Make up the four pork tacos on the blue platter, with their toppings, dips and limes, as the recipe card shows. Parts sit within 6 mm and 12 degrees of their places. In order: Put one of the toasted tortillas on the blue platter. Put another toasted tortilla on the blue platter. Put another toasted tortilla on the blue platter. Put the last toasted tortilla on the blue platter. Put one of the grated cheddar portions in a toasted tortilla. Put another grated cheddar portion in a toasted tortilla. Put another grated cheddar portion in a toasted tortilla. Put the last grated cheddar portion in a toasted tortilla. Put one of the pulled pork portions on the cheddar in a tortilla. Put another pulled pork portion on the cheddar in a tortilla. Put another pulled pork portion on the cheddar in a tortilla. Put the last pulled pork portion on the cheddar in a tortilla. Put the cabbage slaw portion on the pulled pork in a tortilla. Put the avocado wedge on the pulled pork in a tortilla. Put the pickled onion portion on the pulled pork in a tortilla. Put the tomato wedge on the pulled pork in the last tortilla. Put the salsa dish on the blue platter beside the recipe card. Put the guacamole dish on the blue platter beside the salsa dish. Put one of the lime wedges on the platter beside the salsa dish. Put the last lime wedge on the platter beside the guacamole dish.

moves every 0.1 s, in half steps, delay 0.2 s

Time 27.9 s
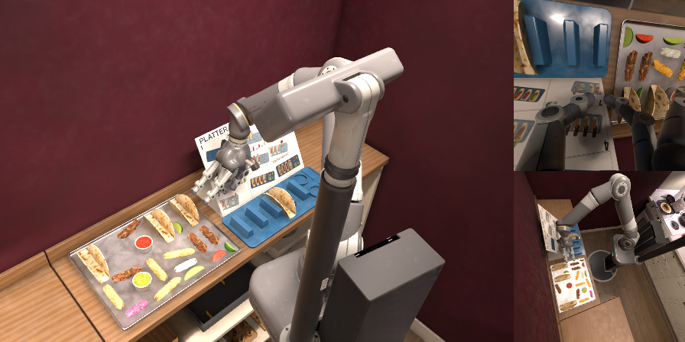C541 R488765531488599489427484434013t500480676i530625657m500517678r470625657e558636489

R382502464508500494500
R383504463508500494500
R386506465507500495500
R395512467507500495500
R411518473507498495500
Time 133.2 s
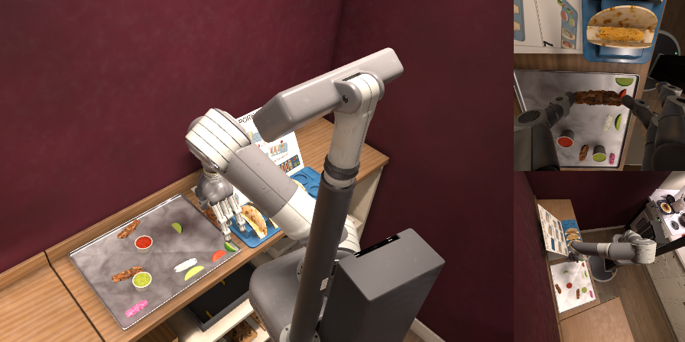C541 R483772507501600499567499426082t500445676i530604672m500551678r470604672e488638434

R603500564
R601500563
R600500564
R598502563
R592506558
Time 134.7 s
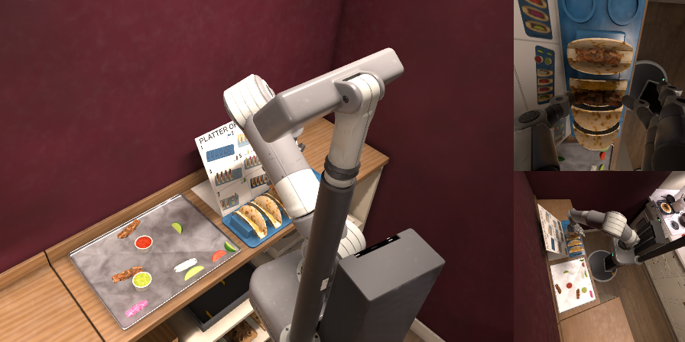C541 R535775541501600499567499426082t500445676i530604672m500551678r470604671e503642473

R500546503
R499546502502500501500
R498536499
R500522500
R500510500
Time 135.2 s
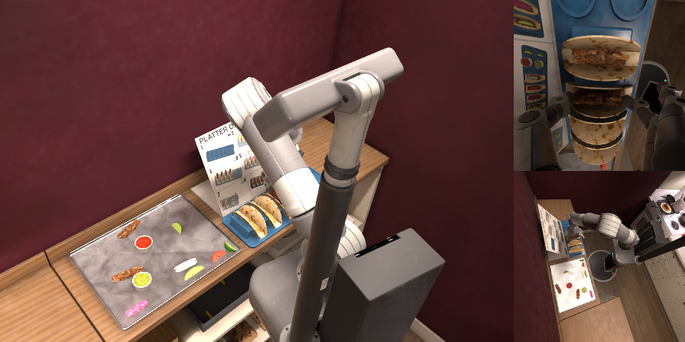C541 R535784542501600499567499426082t500445676i530604672m500551678r470604671e502647478

hold
hold
Rt500503500i500501499m500494500r500501500
Rt500501500i500501500m500498500
Rt500499500i500500501m500501500r500499500
Rt500498500i500499500m500502500r500499500
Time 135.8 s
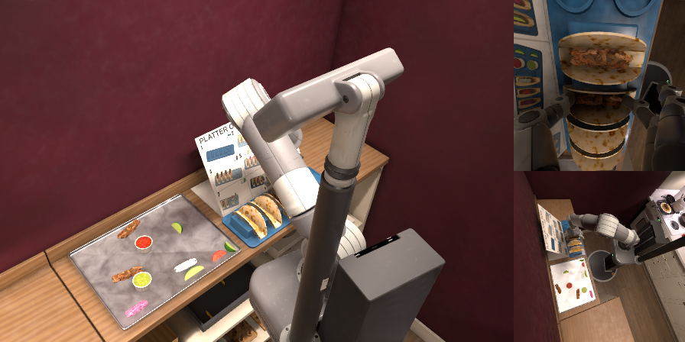C541 R535787542501600500567499426083t500445676i530604672m500551678r470605671e502648479

Rt500497500m500503500
Rt500496500i500500499m500504500
Rt500496500i500511493m500505500r500510494
Rt500498500i500516490r500513492
R500498500i500515490m500502500r500513491
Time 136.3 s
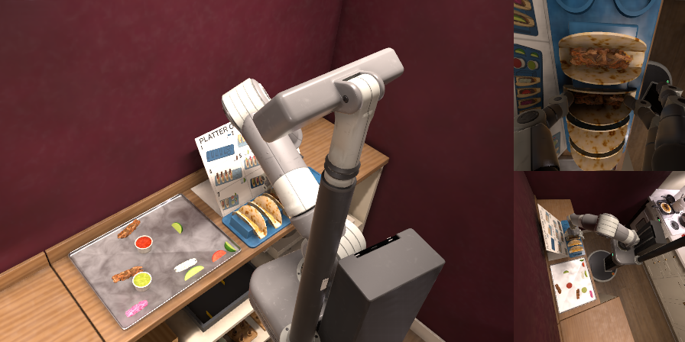C541 R535787542501600500567499426090t500441676i530604671m500555678r470604671e502648479

R500486500i500511491r500511492
R498470499i500506495r500509493
R490454490500496500500i500504496
R478448477500492500500i500505496
R449462455500482500500
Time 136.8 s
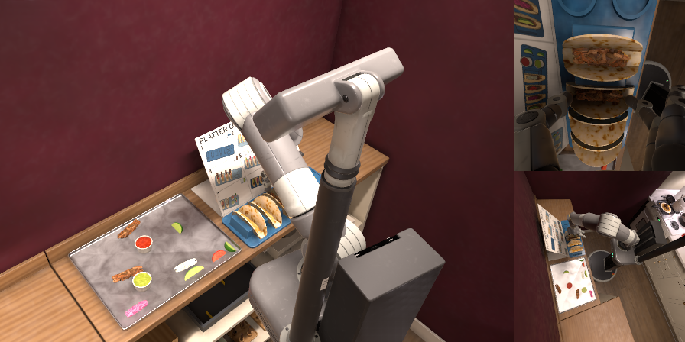C541 R535782541501600500567499426094t500440676i530621661m500557678r470622659e502646477

R424482432498472499500r500501499
R410494418498466499500
R407500415500464500500
R407500415500464500500
R405500414497466500500
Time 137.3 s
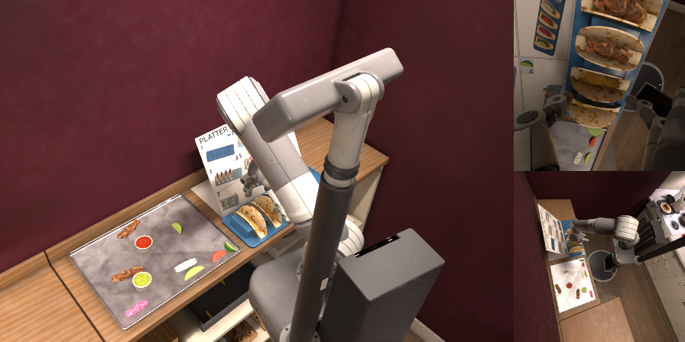C541 R517775525501600500583499444094t500440676i530625657m500557678r470624657e500636460

R402500414497466500500
R399500419500464500500
R398500423500464500500
R394500428497464500500
R390500435497466500500
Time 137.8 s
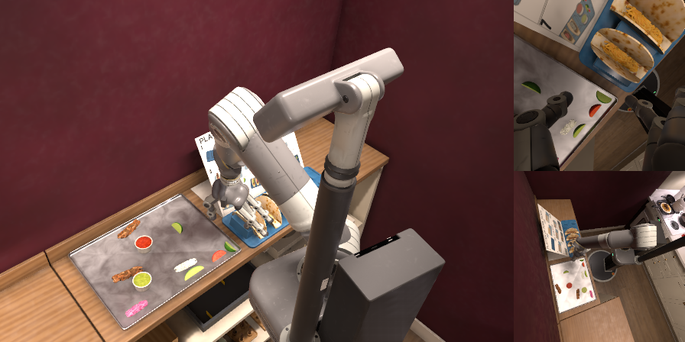C541 R490775502501600501597499475094t500440676i530625657m500557678r470625657e498630440

R389500439499466502500
R388500441499464502500
R387500443499464502500
R384500446502466501500
R384500446502466501500
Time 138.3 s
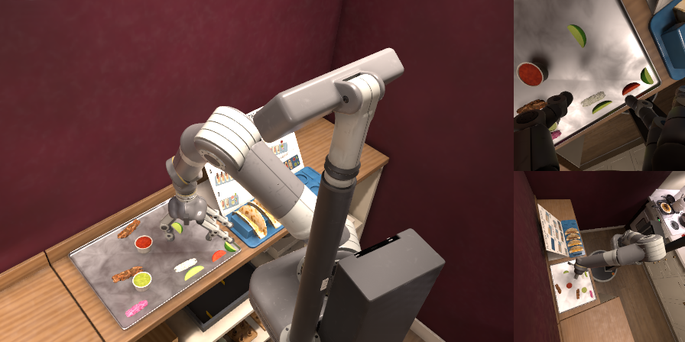C541 R459775484501600500600499509094t500440676i530625657m500557678r470625657e492633427

R385500441499464502500
R388502444499464502500
R396510450499468502500
R409518456499472502500
R440526472500482503500
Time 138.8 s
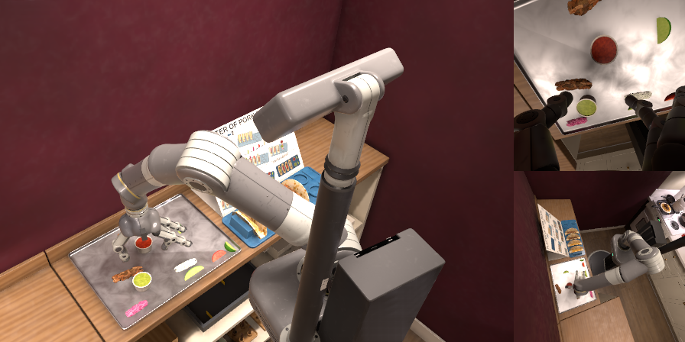C541 R428776468502600501591498542094t500440676i530625657m500557678r470625657e484641419

R472530487500492503500
R493520496
hold
hold
hold
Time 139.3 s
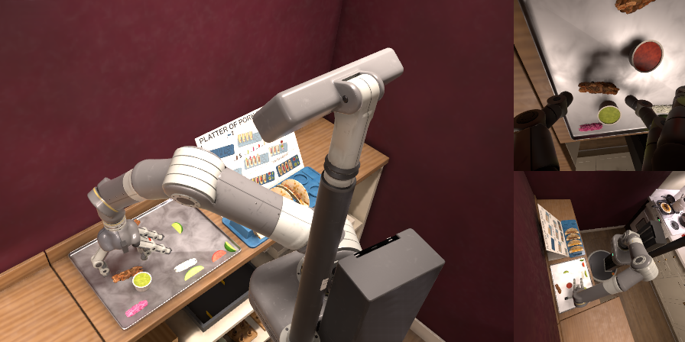C541 R416782463501600501586499552094t500440676i530625657m500557678r470625657e477650417

hold
hold
hold
R499514502500498500500t500499500m500501500
R497530503
R499542502
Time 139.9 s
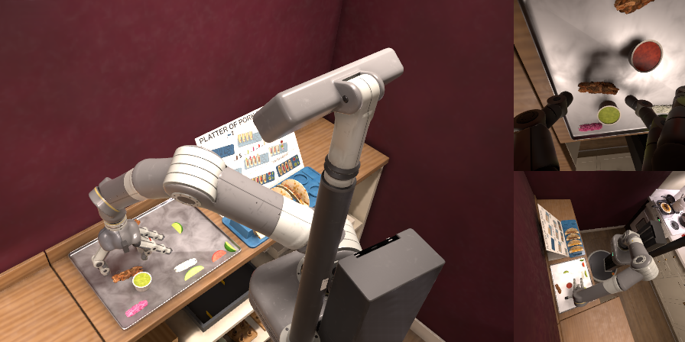C541 R417782463501600501586499552094t500440676i530625657m500557678r470625657e477649417

R502546501
R503536500
R500522500
R500510500
hold
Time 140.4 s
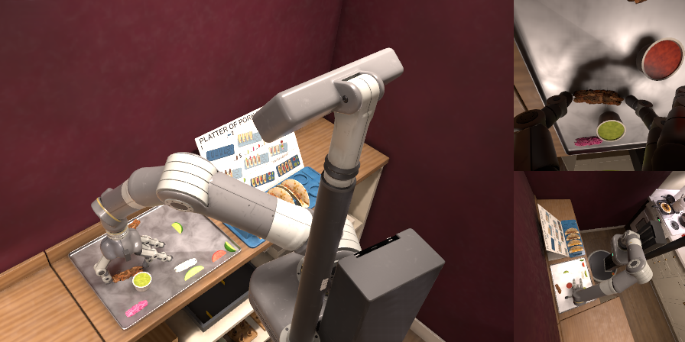C541 R416792463501600501585499552095t500440676i530625657m500558678r470625657e473655419

hold
Rt500505500m500495500
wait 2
Rm500495500
Rt500503500m500495500
Rt500498500m500495500
Rm500495500
Rt500501500m500498500
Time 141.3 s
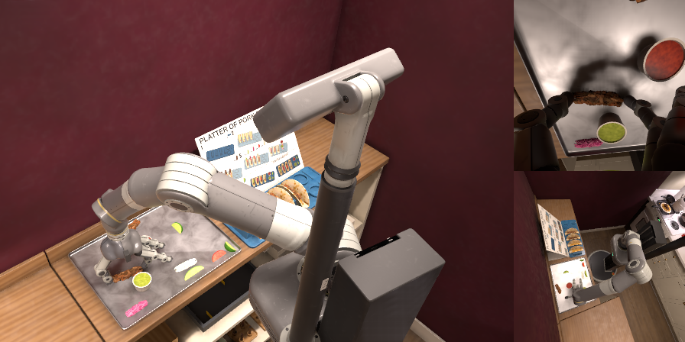C541 R416793463501600501585499552089t500443676i530625657m500554678r470625657e473656419

Rt500505500i500497502m500493500r500497502
Rt500509500i500493506m500489500r500493506
Rt500509500i500493506m500487500r500493506
Rt500510500i500492506m500487499r500492506
Ri500492506m500487499r500492506
Ri500492506m500487499r500492506
Rt500510500i500492505r500492505
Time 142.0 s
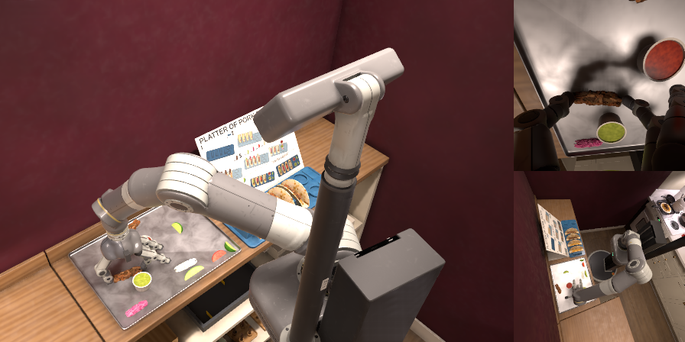C541 R416792463501600501585499552084t500444676i530619662m500551678r470619662e473656419

R500496500t500508499i500492505m500489499r500492505
R500486500t500507500i500492505m500490500r500492505
R500466500t500506500i500492505m500491500r500492505
R500446500t500505500i500493504m500492500r500492504
R509432505500502500500i500496502r500496502
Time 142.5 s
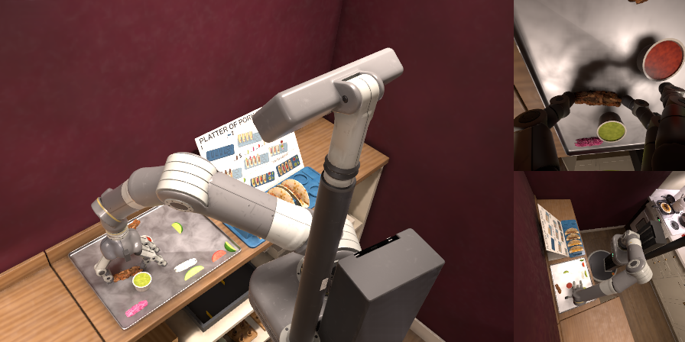C541 R416792463501600501585499552082t500445676i530607670m500550678r470607670e473655419

R523428514500508500500i500499500m500493499r500499500
R548438530498518499500i500501499r500502499
R577456548498528499500t500504500i500503498r500503498
R595476561500536500500r500503498
R600488564498538499500i500503498r500503498
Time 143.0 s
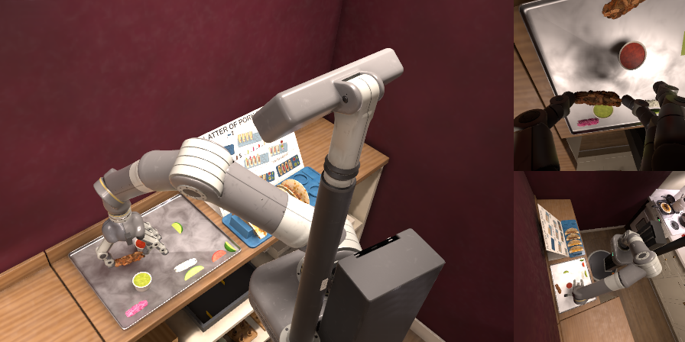C541 R422774467500600501589499546082t500445676i530600674m500551678r470599674e482644418

R603496564500538497500r500503499
R603500564500538497500i500502499m500493500r500502499
R603500564501538498500
R603500564500538500500
R603500564500538500500
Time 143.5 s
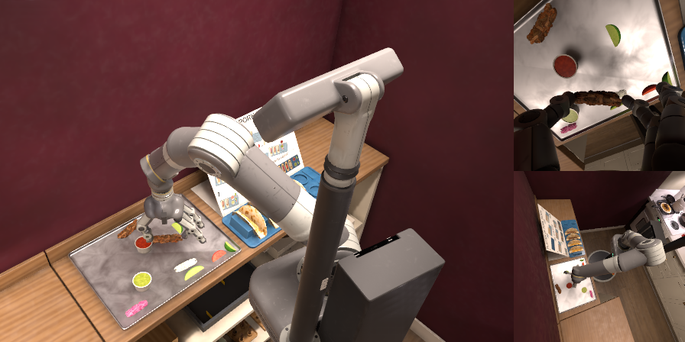C541 R449771484501600500599499512083t500445676i530603672m500551678r470604672e490635425

R603500564500538497500
R603500564500538497500
R603500564501538498500
R603500564501538498500
R604500563500538500500i500501500r500501499
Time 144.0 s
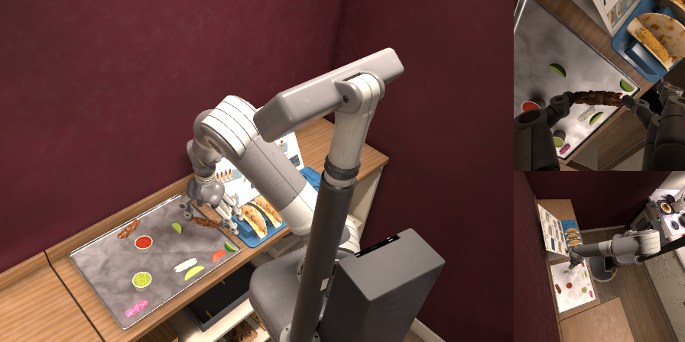C541 R477771502501600499597499476083t500445676i530604671m500551678r470604672e495632435

R603502564500538500500
R603504564501538498500
R597504562500536497500
R587506554500532500500
R571510543500524500500
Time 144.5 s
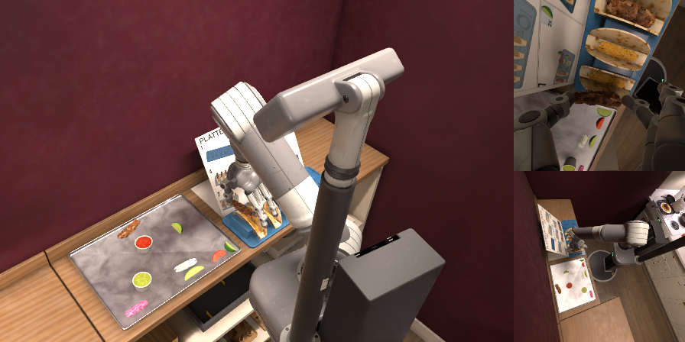C541 R506772520500600499582499442083t500445676i530606671m500551678r470604671e498633450

R547512528501516498500
R523508516501510498500
R509504505
hold
hold
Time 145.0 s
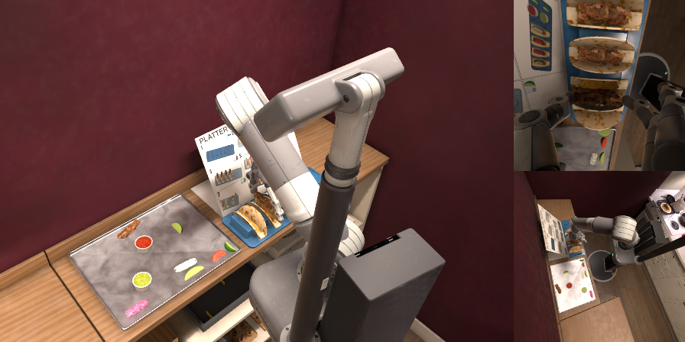C541 R522774530500600499568499427083t500445676i530605671m500551678r470605671e500637462

hold
hold
hold
R500516500
R500534500
